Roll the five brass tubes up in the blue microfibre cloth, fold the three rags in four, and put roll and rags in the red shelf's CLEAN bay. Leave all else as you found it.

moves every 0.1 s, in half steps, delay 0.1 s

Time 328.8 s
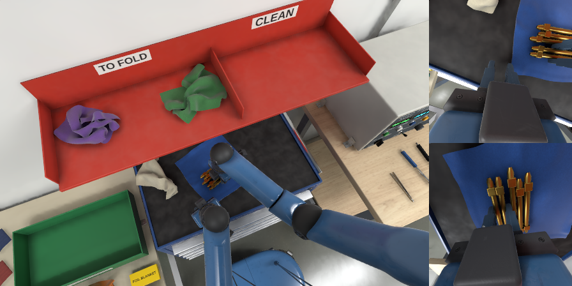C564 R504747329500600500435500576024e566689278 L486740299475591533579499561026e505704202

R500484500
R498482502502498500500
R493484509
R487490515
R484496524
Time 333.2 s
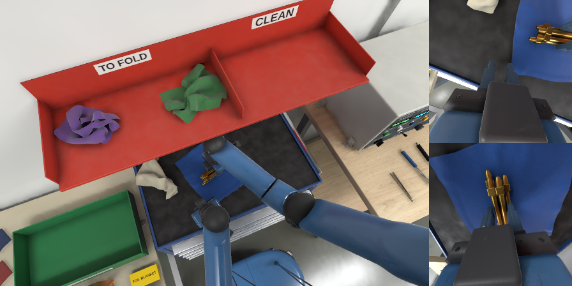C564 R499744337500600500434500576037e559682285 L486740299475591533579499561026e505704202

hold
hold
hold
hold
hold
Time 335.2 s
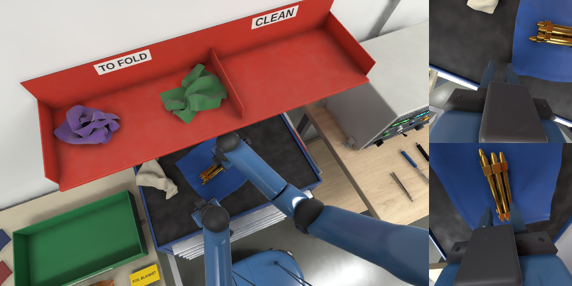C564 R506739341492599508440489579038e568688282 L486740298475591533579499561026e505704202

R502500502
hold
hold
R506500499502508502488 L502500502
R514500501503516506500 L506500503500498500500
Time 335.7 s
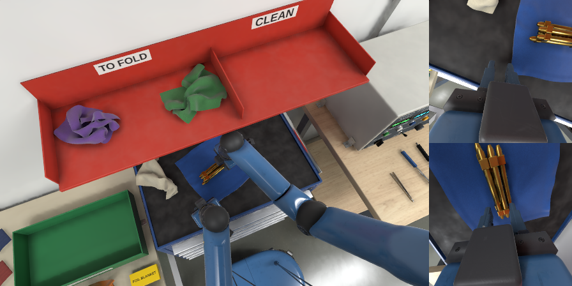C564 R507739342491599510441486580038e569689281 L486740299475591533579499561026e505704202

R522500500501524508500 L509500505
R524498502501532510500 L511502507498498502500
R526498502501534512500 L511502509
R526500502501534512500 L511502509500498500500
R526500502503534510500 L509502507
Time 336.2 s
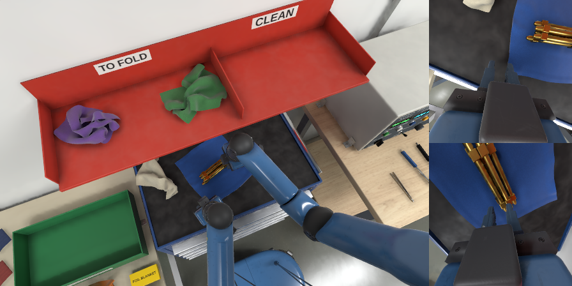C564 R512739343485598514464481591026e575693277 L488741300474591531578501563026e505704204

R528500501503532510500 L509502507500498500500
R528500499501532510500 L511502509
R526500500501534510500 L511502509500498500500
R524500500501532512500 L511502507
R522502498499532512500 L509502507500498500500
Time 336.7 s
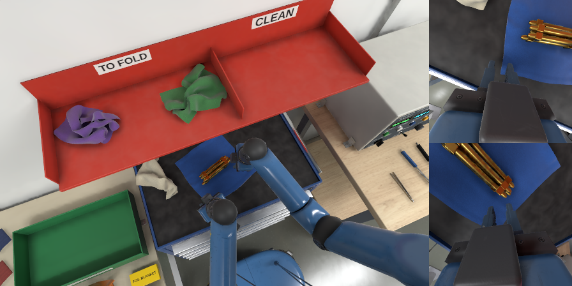C564 R520739343481596521497478597026e583698271 L491742303473591531577501564026e505704206

R518504494497534512500 L509502507
R513506491495532510500 L509502505
R513506491495532510500 L507502505
R513506493495532512500 L507502505
R513506493495532512500 L509502505
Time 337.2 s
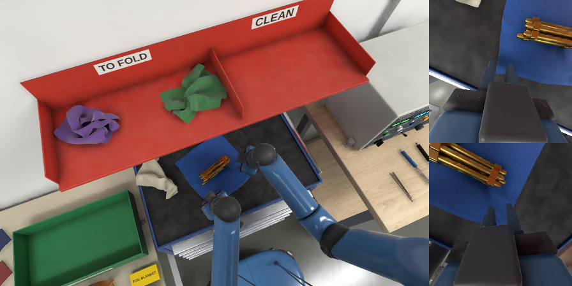C564 R525740342478594525530482594026e588700266 L493742305473591531576501565026e505704208

R515508491495532512500 L509502505500498500500
R513506493495532512500 L509502505
R513506491495532510500 L509502505
R513506491495532510500 L507502507
R513506491495532512500 L507502507
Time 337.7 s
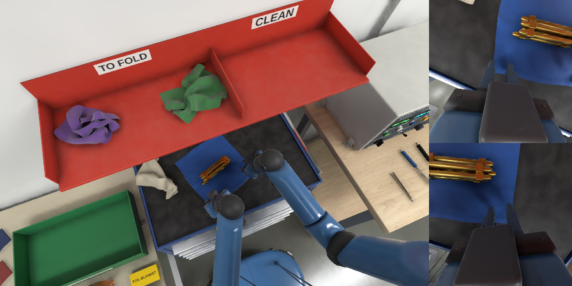C564 R529742339475593528559492580026e592702262 L495743306473591530575501566026e506704210

R512504495497526510500 L506500503
R510504495497518506500 L506500501
R504502498498510504500
L500500502
R500500500
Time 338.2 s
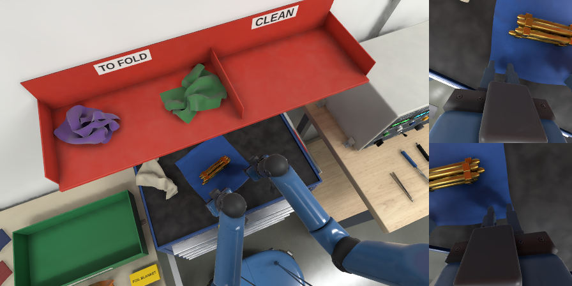C564 R531743338474592530575500566026e595703258 L497743307473591530575501566026e506704211

hold
hold
R504506500 L500506500
R506512499 L500512502500498498500
R506516499 L500514502
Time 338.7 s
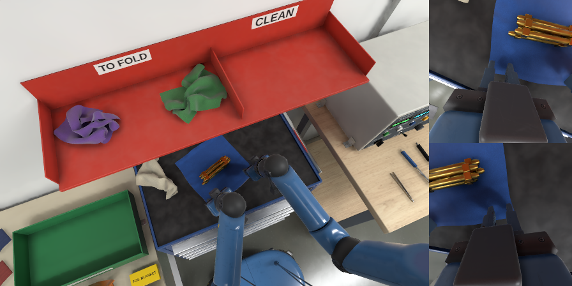C564 R531744338474592530575500566026e596703258 L497744308473591531575501566026e506704211

R506514501 L500514502
R504508502
L500502500
hold
hold
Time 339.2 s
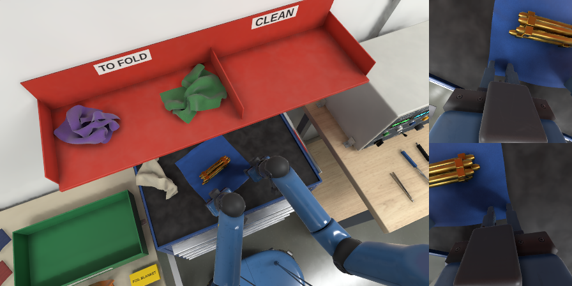C564 R533747338473592530575500566026e596703257 L497747308473592530575500566026e506704212

R500502500
R500506500 L500504502
R500506502 L498506502
R498508502
hold
L498506502
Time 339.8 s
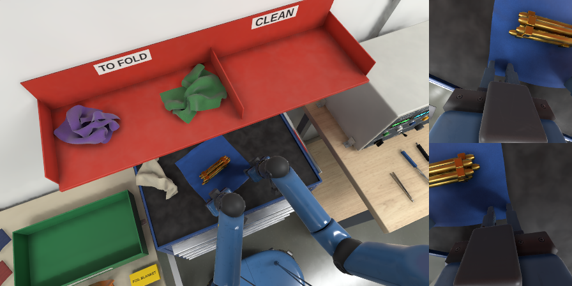C564 R533747338473591531575500566026e596703258 L497747308473591530575500566026e506704212

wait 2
R498508502500500500497 L498506502500500500497
R498508500 L500506504
R496508498 L502506504
R494508499500500500497 L503508506498500500497
R494510499 L503508506
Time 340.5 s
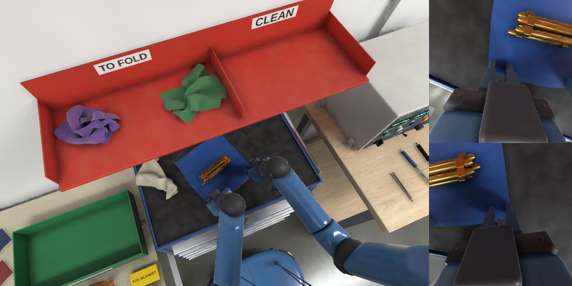C564 R532747338473591531575500566023e596703257 L497747309473591531575500566023e506704212

R494510499500500498497 L503508506500500500497
R494510497 L505508506
R494510497498500500497 L505508506500500498497
R494510497 L503508506
R496510498500500500497 L501508506498500500497
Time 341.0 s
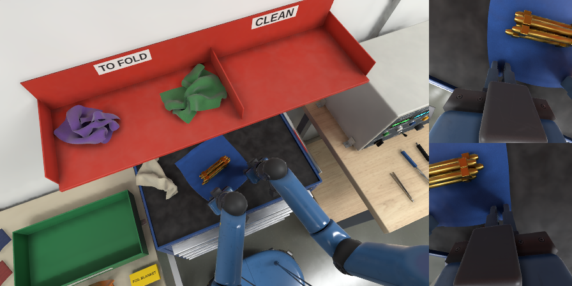C564 R531747337473591531575500566014e596703257 L498747310473591531575500567014e506704213

L500508504
R500510502498500498497 L500508502500502498497
L500508502500502498500
R500510502500500500497 L498508502498500500497
R500510502500500500500
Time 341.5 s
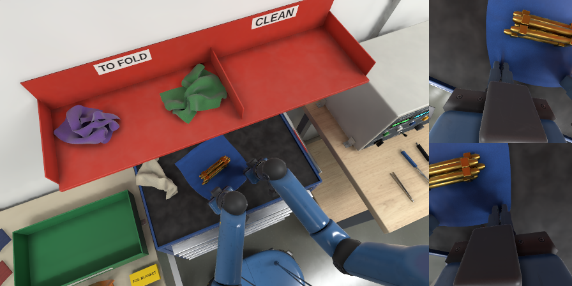C564 R530747337473591531575500566007e596703257 L498747310474591531575499566007e506704213

hold
hold
R498500504 L498496502
R497490506 L496484502
R495478512 L494474505
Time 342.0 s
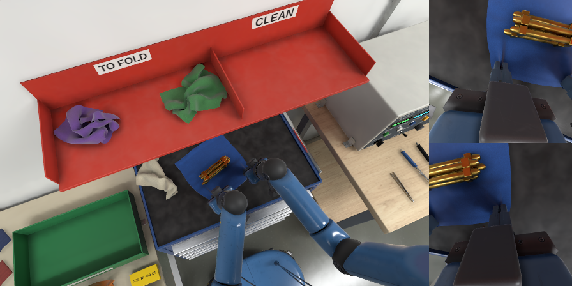C564 R530746337473591531575500566004e596703257 L498746310473592530575500566004e506704214

R493470513 L495470507
R491470513500500500500 L493470507
R489472513 L491472509
R489474515 L487474513
R487476517 L485476515
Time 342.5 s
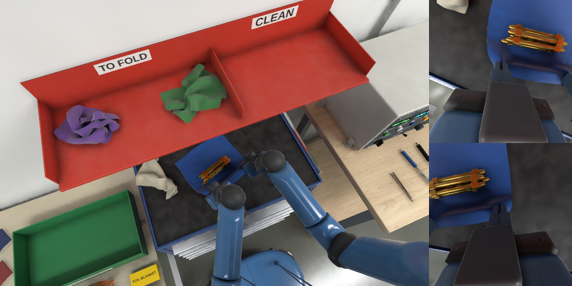C564 R528739340473592530575500566004e593702261 L496738313473592530575500566004e506703217

R485478517 L485480517
R484480520 L484482520
R484484520 L482482518
R482484522 L482484520
R482488522 L480488520
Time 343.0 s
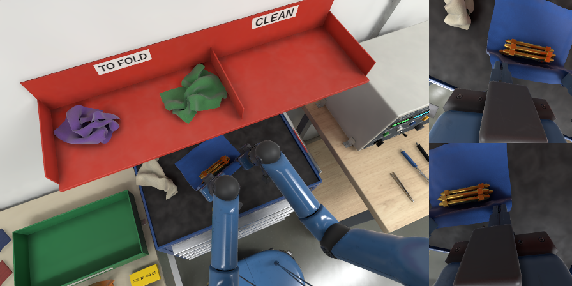C564 R523734346473592530575500566004e588700267 L492733318474592530575500566004e506702223

R482490522 L480492522
R482494522 L482494522500500502500
R482498522 L482496520
R484498520502500502500 L482498518502500502500
R485500517 L483502518502500502500
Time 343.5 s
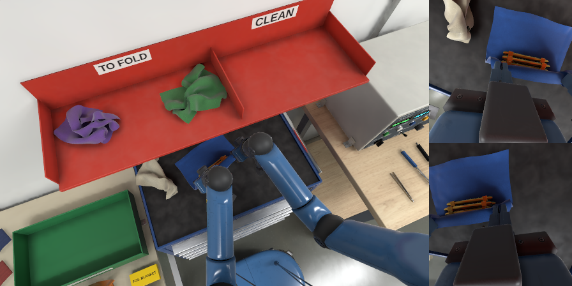C564 R518732352473592530575500566004e583697273 L486731324473591530575500566004e505701229

R485504517502500502500 L485504515
R487506515 L487504515
R487506515 L487508513
R489508515 L487508513
R491508511 L489508511
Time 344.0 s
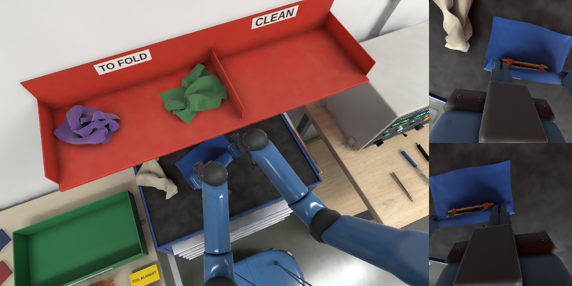C564 R514733356472591531575500566004e580695277 L482733328472591531575500566004e504700233

R495506509 L493506507
R496502504 L496502502
hold
hold
hold
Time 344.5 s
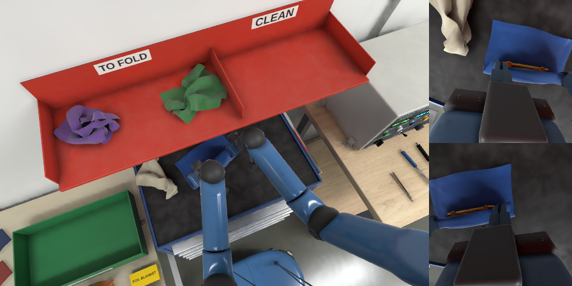C564 R513735358472591531575500566004e579694278 L481734330472591531575500566004e503699234

R502500500
hold
R500500500500500500522 L500500500500500500522
hold
hold
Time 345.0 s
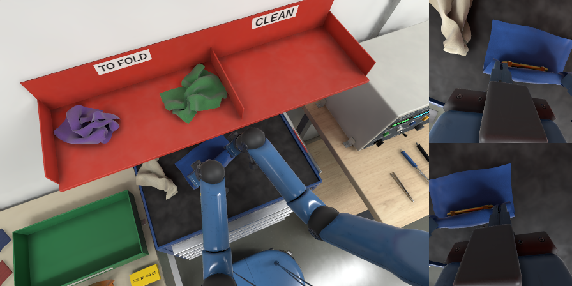C564 R513735358472591531575501566004e579694278 L481734330472591531575500566004e503699234

hold
hold
hold
hold
hold
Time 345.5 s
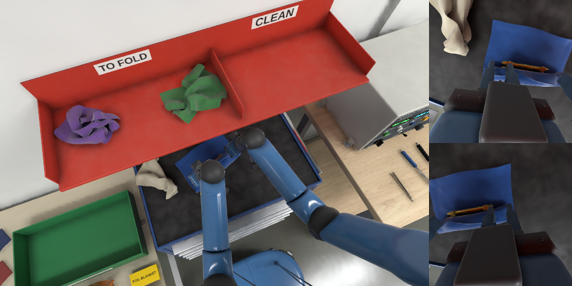C564 R513735358472591531575500566026e579694278 L481734330472591531575500566026e503699234

hold
hold
hold
hold
R500496504502500500500 L496496500502500502500
R499492510504500502500 L490494503504500504500
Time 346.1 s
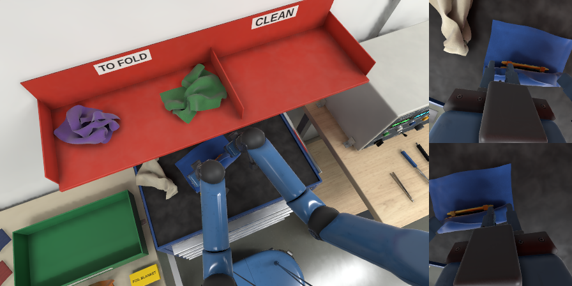C564 R513735358472591531575500566026e579694278 L481734330472591531575500566026e503699234

R493490515506500503500 L485494507505500506500
R490492519507500505500 L483494512507500505500
R486496521505500506500 L481498516506502503500
R484500522504500504500 L482502520504502504500
R480500522504500504500 L482500522504500504500
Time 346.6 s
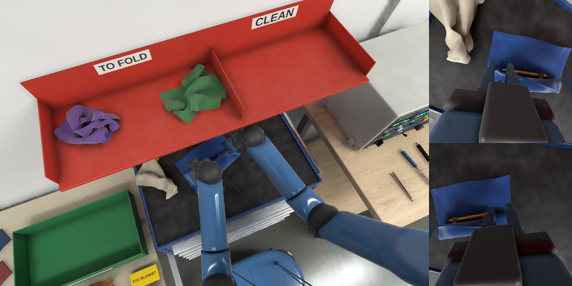C564 R510733363469588536575500566026e578693280 L476733333469588536576500566026e503699234

R482500520504500504500 L482500520504500504500
R485500515504500504500 L483500518504500504500
R489500511504500504500 L489500511502500504500
R494500505 L495500507502500502500
hold
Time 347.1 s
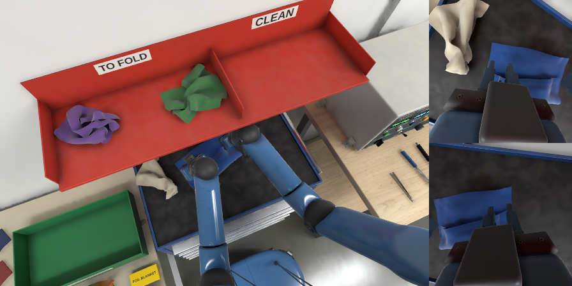C564 R506733367466586539575500566026e576691282 L472733338466586539576500566026e502698237

hold
hold
hold
R497504508 L495504507
R491510517498500498500 L487510513498500498500
R486516523 L480514522496500496500
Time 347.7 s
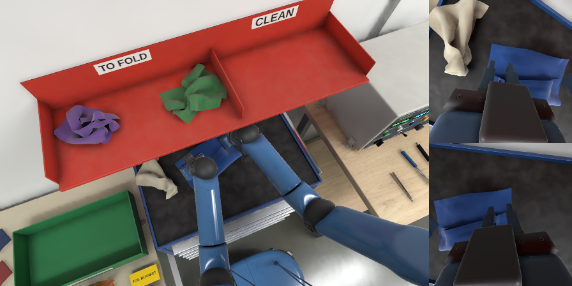C564 R505734368466586539575500566026e575691283 L471734339466586539576500566026e501698237

R481518530498500498500 L474518528493498495500
R481520532496500498500 L474520528493498495500
R483520530496500498500 L476520526496500496500
R484520524498500498500 L480520520496500496500
R485518517498500498500 L487518515495500494500
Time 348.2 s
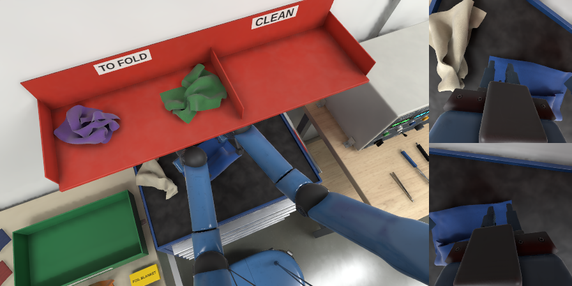C564 R500740377468588536575500566026e569683292 L465740346470589534575501566026e498694247

R487518515498500496500 L489518513
R489518513498500496500 L491518511496500496500
R493516509 L493518509
R497516506 L497516506
R498512502 L500512502
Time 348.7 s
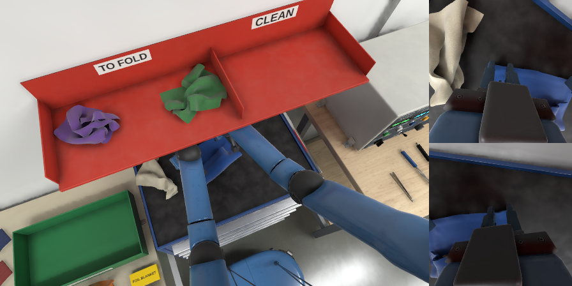C564 R497745380470589534575500566026e563674299 L462745349473591530575500566026e495690253

R500506500 L500506500
hold
hold
hold
hold
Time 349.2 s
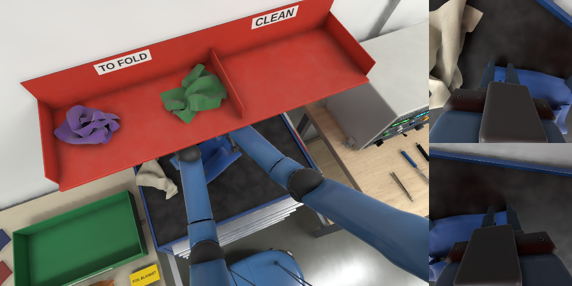C564 R497746380470589534575500566026e563673300 L462747349473591531575500566026e495690253

hold
hold
hold
R500502500 L500502500
R498504502 L500504500
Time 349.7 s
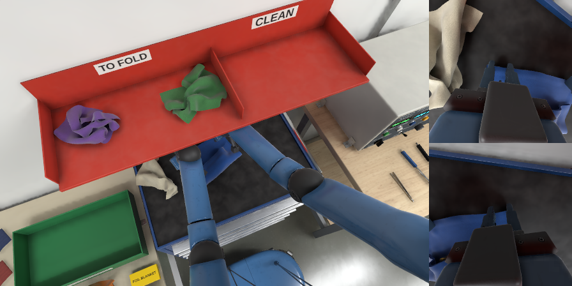C564 R497747380470589534575500566026e563673300 L462747349473591531575500566026e495690253

R498506502 L500504502
R498508502 L498506502
R498508502 L498506502
hold
hold
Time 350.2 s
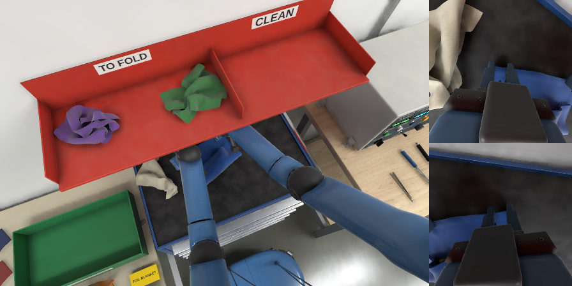C564 R497747381470589535575500566026e562671301 L462747349472591531575500566026e495689254

R498510500498500500497 L498506502498500498497
R496510498 L500508504
R496510496 L503506506500500500500
R494510497 L505506506
R494510497 L503508506500500500497
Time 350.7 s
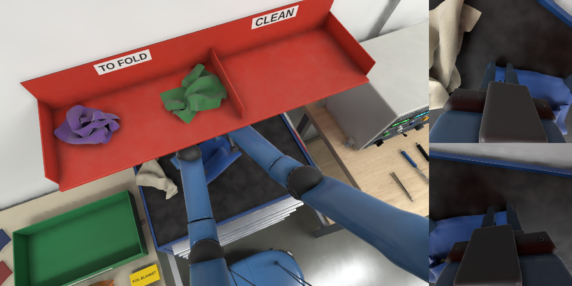C564 R496747380470589534575500566024e561671301 L462747350473591531575500566023e495689254

R495512494500500498497 L503508506
R495512494 L505508506500502500497
R495512494498500500497 L505508508
L503508506498500498497
R498512498498500500497
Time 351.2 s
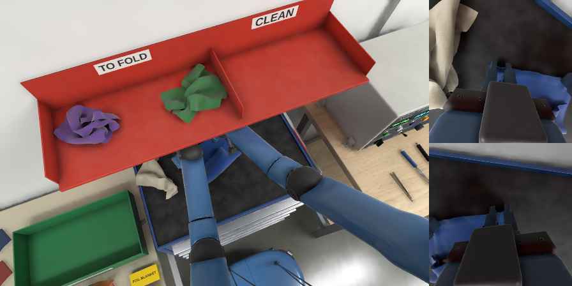C564 R495747379470589535575500566017e560671301 L463747351473591531575500566015e495689255

L500508502500500500497
R500514500498500498497 L500508502
L500508502500500500497
R502512500500500498497
L498508502498500498497
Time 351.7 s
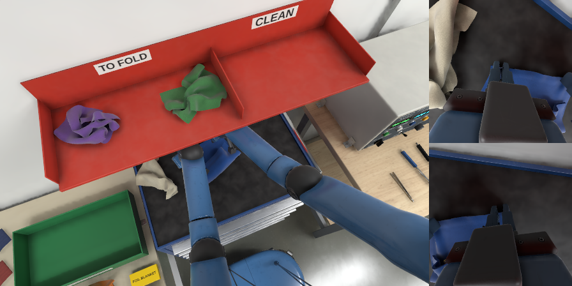C564 R494747379470589535575500566010e560670301 L464747351472591531575500566007e495688255

R502514500498500500497
hold
hold
hold
R504502498500502500497 L498498500502502504500
R506490495502504500500 L500488498507502507500
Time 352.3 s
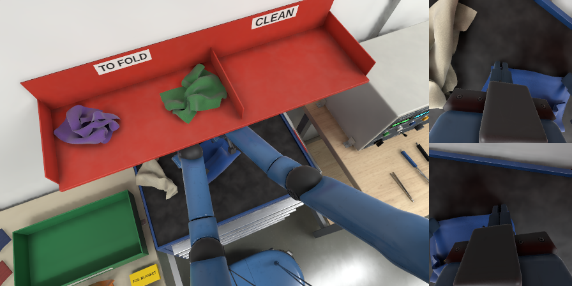C564 R494747379469589535575500566005e560670301 L464747351473591531575500566004e495688256

R507478493504504504500 L501476494511504509500
R509470489509504505500 L505468490513504511500
R513468485511504507500 L509466485513502511500
R513468485511502509504 L511468483511500511500
R513472485511500509500 L513472485511500509500
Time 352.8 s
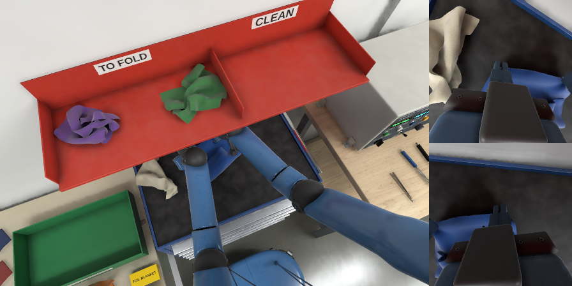C564 R496741377467586540577500563003e566681292 L465741349467585540577500564004e498694247

R513476485511500509500 L513478485511500509500
R515480485511500509500 L513480483511500509500
R515480483511500509500 L514480481511500509500
R516482480511500509500 L516482478511500509500
R518484478511500507500 L518486478511500509500
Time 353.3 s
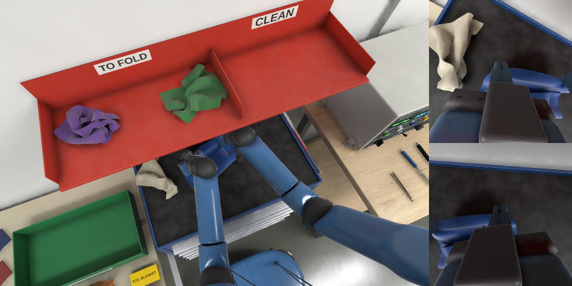C564 R500734372460578549577500563004e575691282 L468734345460577549577500564004e501698237

R520488476509500507500 L520488476509500507500
R520490476509500507500 L518490476509500507500
R518494478509500507500 L518494478509500507500
R516494480509500507500 L518494478507500507500
R518496480509500505500 L518496478507500507500
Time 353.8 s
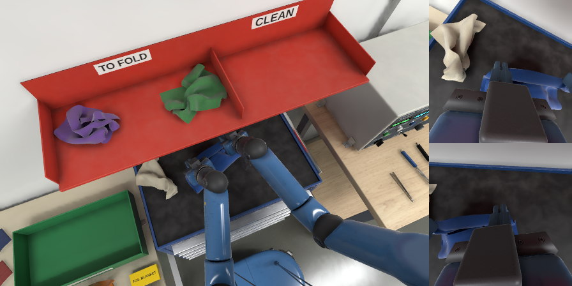C564 R506731366455570555577500564004e583697272 L474731338454569556577500564004e504702227

R518496478507500505500 L516496478507500505500
R516498478507500505500 L516496478507500505500
R516498480509500505500 L516496478509500505500
R517498482507500505500 L516500480509500505500
R515498483507500505500 L515500483507500505500
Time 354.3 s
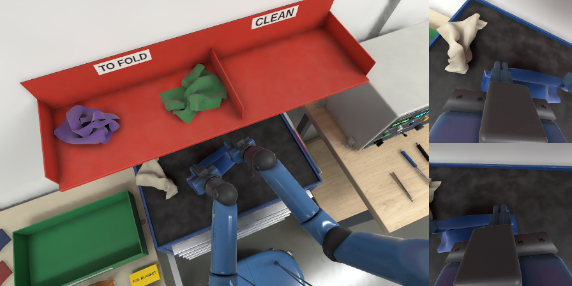C564 R510730360451563560577500564004e590701264 L479730332450563560577500564004e506703218

R513500485507500505500 L513500485505500506500
R513502485507500505500 L511500485505500506500
R513500485507500505500 L511502485507500505500
R513502485504500504500 L513502485
R509502489502500502500 L509502487502498502500
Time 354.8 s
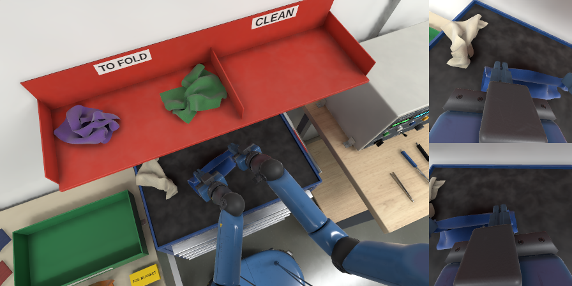C564 R514730356448557563577500564004e596703257 L482730328447556564577500564004e506704211

R507502493502500502500 L505502491502498502500
L504502496
hold
R500500500
hold
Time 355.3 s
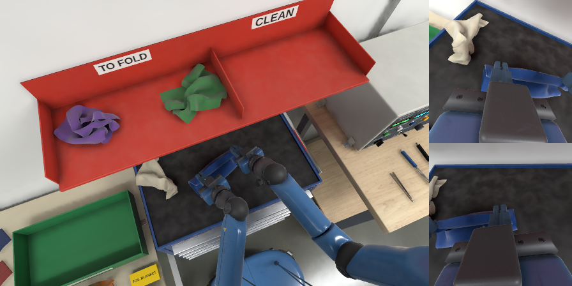C564 R516731354447555564577500564004e598703255 L484730326446555564577500564004e506704209

hold
hold
hold
hold
hold
R500496502 L498496500
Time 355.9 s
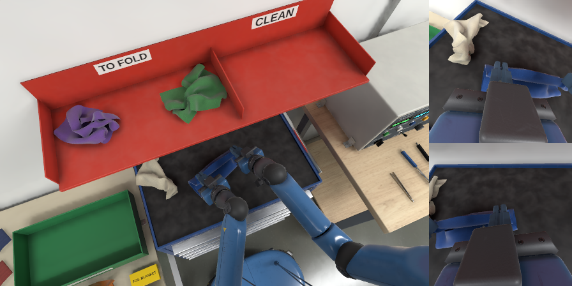C564 R516731354447555564577500564004e598703255 L484730326446555564577500564004e506704209

R498492502502500502500 L498492500502500502500
R496486504 L498488502
R496484504502502502500 L496484502
R496484502 L496484502502502502500
R498486500502500500500 L500484500
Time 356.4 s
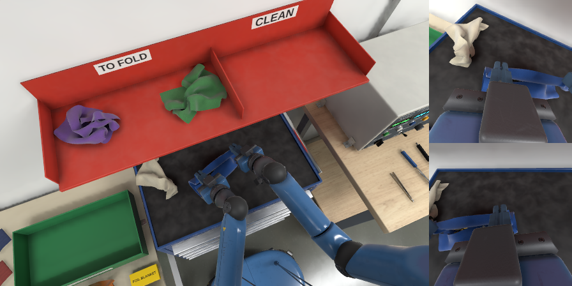C564 R515728355446554565577500563004e597703255 L483728327446554565577500564004e506704210

R500486500 L502486498
R502486498 L504486496
R504486496502500502500 L503488494
R505490493 L505492493
R507494491 L505494491
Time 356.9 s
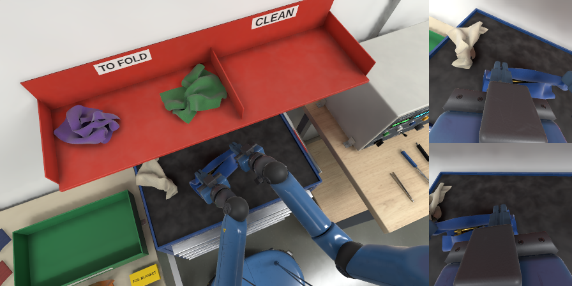C564 R515724354446553566577500564004e597703255 L484724326446553566577500563004e506704209

R507494491 L507494491502500502500
R507496491 L507494491
R509496491502500502500 L507496491
R507496491 L505496491
R505498493 L503496494
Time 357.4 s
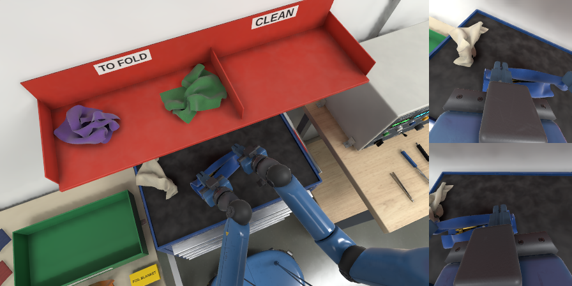C564 R517723352445552566577500564004e600704252 L486723324446552566577500563004e505704207

R502498498
hold
hold
hold
hold
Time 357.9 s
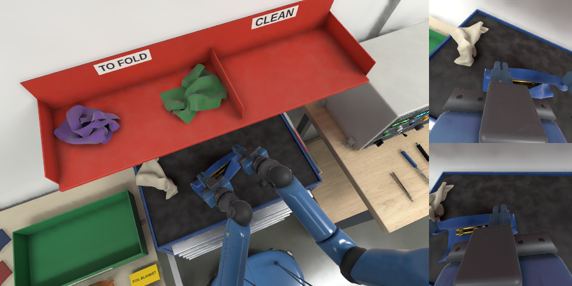C564 R518723351445551566577500564004e600704252 L486723323446552566577500563004e505704206

L502500498
hold
hold
hold
hold
